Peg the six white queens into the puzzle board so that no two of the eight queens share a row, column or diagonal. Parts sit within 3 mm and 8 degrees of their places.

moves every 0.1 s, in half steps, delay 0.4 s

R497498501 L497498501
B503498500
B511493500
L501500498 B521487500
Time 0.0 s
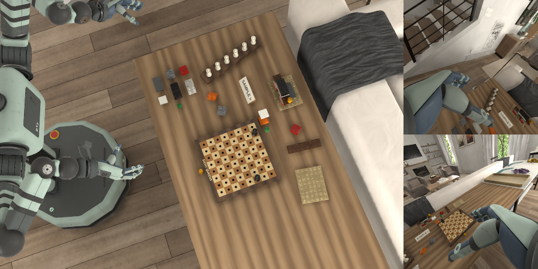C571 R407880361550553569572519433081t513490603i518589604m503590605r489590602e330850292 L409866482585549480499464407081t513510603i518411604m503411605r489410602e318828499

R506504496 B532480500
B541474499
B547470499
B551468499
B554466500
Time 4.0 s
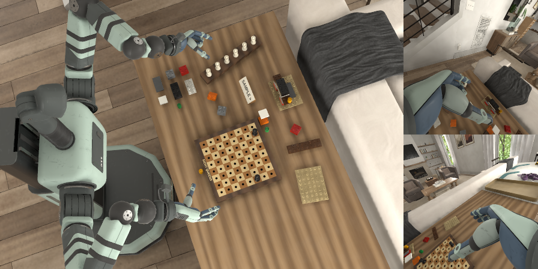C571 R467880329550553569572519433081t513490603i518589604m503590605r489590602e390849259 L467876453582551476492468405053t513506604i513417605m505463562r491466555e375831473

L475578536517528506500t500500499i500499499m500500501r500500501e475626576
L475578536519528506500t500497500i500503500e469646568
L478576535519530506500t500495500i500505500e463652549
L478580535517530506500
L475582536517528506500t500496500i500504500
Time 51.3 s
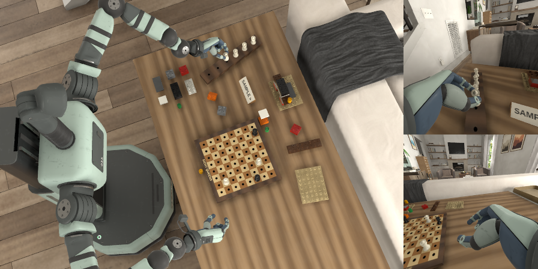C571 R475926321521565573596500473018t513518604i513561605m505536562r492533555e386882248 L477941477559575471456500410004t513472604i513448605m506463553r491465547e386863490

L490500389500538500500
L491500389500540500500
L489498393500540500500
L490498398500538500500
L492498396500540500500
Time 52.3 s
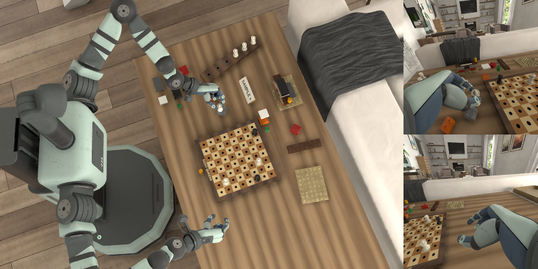C571 R475926321521565574596500473018t513518604i513561605m505536562r492533555e386882249 L472937420531576443412500453004t513472604i513448605m506463553r491464547e402858478

L489502389500530500500
L490504398500522500500
L489516412500514500500
L490528429
L494534456
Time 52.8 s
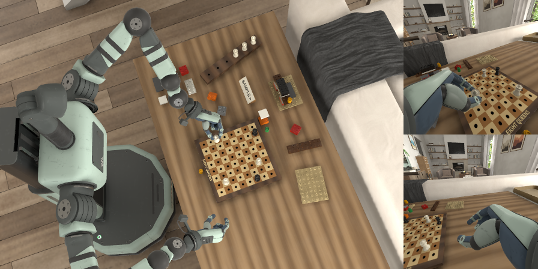C571 R475926321521565574596500473018t513518604i513561605m505536562r492533555e386882248 L469937390511576436401500484004t513472604i513448605m506463553r491464547e414857464

L496538480
L497530495
L497520501
L499508504
L497504501
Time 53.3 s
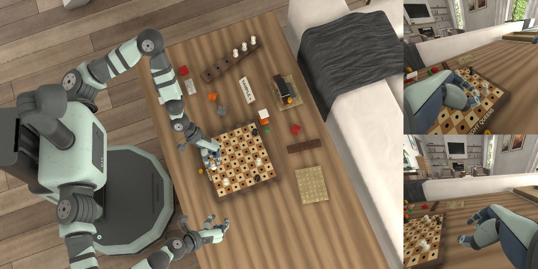C571 R475926320521564574596500473018t513518604i513561605m505536562r492533555e386882248 L467944371505576435400500493004t513472604i513448605m506463553r491464547e423862450

hold
hold
hold
hold
L499498504
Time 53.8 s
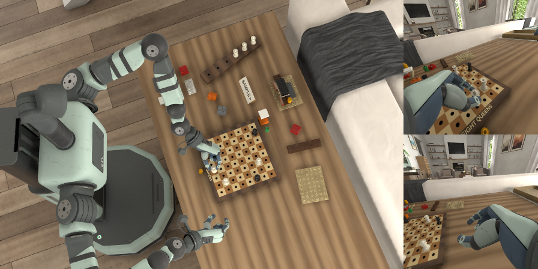C571 R475926320521564574596500473018t513518604i513561605m505536562r492533555e386882248 L467948370505576435400500492004t513472604i513448605m506462553r491464547e424864449

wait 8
L495500503
L493502502
L494504500
L497504501e503512505
L499504502
L499504502
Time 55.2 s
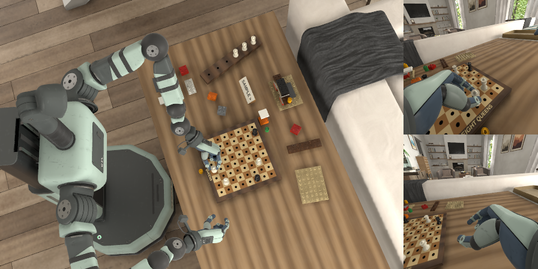C571 R475926320521564574596500473018t513518604i513561605m505536562r492533555e386882248 L466948371505576435400500492004t513472604i513448605m506463553r491464547e424865450

L497506501
L497506501
hold
hold
hold
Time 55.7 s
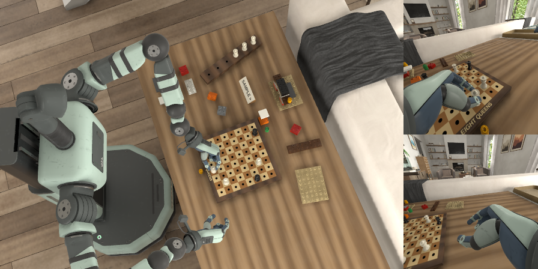C571 R475926320521564574596500473018t513518604i513561605m505536562r492533555e386881248 L466949371505576435400500492004t513472604i513448605m506462553r491464547e425867450

L497502501
L497508501
L497510501
L497508501t501492498i501508498
L497504501t500497499i500503499
L499502502t500501500i500499500
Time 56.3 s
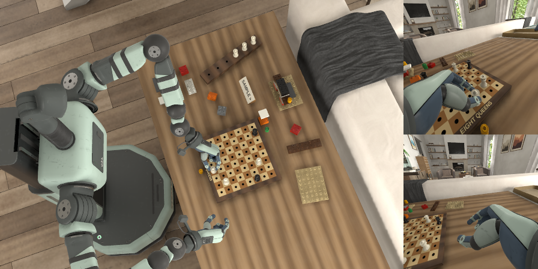C571 R475926320521564574596500473018t513518604i513561605m505536562r492533555e386881248 L466951371505576435400500492004t513472604i513448605m506463553r491464547e425868450

hold
Lt500501500
Lt500501500i500499500
Lt500503500i500497500
Lt500508500i500493500m500501503r500501502
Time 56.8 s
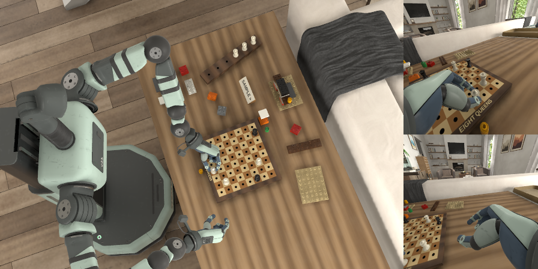C571 R475926320521564574596500473018t513518604i513561605m505536562r492533555e386881248 L466953371505576435400500492006t513473604i513446605m506462553r491464547e426869450

Lm500500505r500501504
Li500497500m500500505r500501504
L497498501m500500505r500501505
Lt500501500m499500504r500501505
Lm499500503
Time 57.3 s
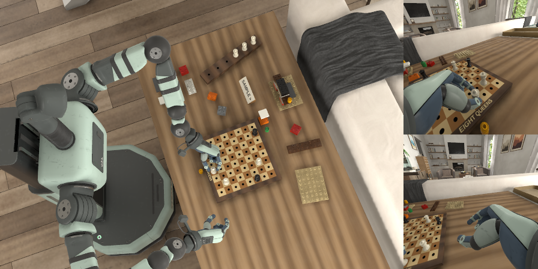C571 R475926320521564574596500473018t513518604i513561605m505536562r492533555e386881248 L466953371505576435400500492013t512478604i513441605m506463555r491465548e426869450

hold
Lm500500501
hold
hold
L497484501m500500501
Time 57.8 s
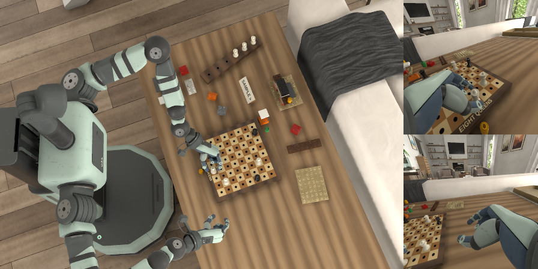C571 R475926320521564574596500473018t513518604i513561605m505536562r492533555e386881248 L466953371505576435400500492017t512481604i513439605m505463562r491467555e426869450

L499470504
L499458516
L501452534
L506460565500494500500
L508474591500488500500
L508486604500482500500
L509494613500476500500
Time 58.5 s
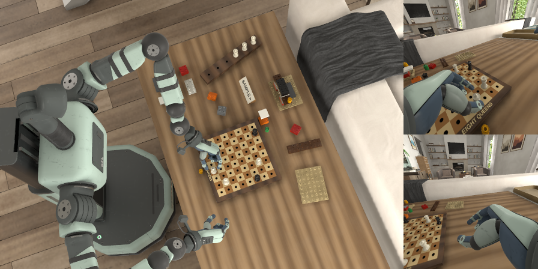C571 R475926320521564574596500473018t513518604i513561605m505536562r492533555e386881248 L466946373505576435400500492017t512481604i513439605m505463562r491467555e422862454

L508498614500470500500
L509500613500468500500e451510559
L509500613500464500500
L508500610501462498500
L506498608501462498500
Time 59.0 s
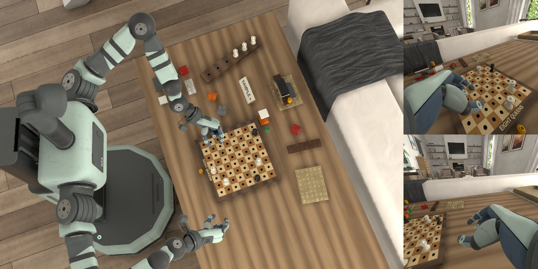C571 R475926321521564574596500473018t513518604i513561605m505536562r492533555e386881248 L469941401517576437404500474017t512481604i513439605m505463562r491467555e410859471

L507498606498462499500
L509498606498460499500
L509498606500460500500
L508498608500462500500
L508498610500464500500
